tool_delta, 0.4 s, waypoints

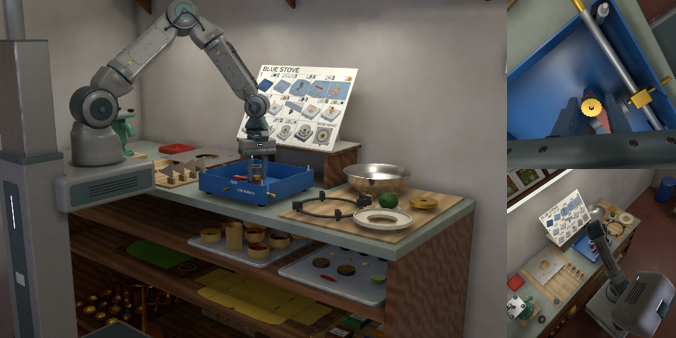R 9 437 1731, -1 100 0, -95 -1 -32, 36. Base. Camera 508, 0 23 97, 100 0 0

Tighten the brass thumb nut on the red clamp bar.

R500500499500500388500 B500500500
